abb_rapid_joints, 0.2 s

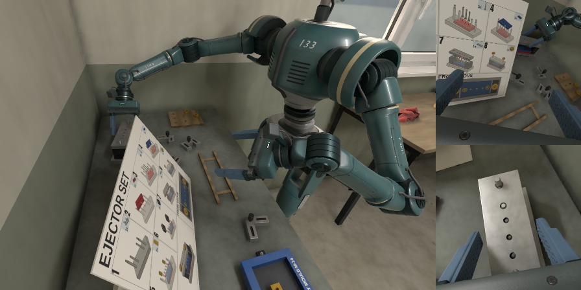R joints 75 36 -92 47 -55 59 -74, 631 -249 936, 21 55 -81, 94 -35 0, 70. L joints 1 42 6 128 -97 63 -12, 429 189 1093, 52 -75 -40, -71 -64 28, 110. Torso joints 484. Base. Camera 674 547 1424, -41 -70 -58, -89 46 7
T_ROB_R: MoveAbsJ [74.7,36.4,-92.0,46.6,-55.1,58.6,-73.8], vmax, fine, tool0;
T_ROB_R: g_MoveTo 70.0;
T_ROB_L: MoveAbsJ [1.0,41.8,6.1,127.6,-96.8,62.9,-12.2], vmax, fine, tool0;
T_ROB_L: g_MoveTo 110.0;
Set_torso [484.3];
Set_base [0.0,0.0,0.0];

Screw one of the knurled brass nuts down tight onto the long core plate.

T_ROB_R: MoveAbsJ [75.8,37.2,-92.2,48.2,-55.5,59.0,-72.5], vmax, fine, tool0;
T_ROB_L: MoveAbsJ [1.0,41.8,6.2,127.6,-96.7,62.9,-12.2], vmax, fine, tool0;
Set_base [0.0,0.1,0.0];
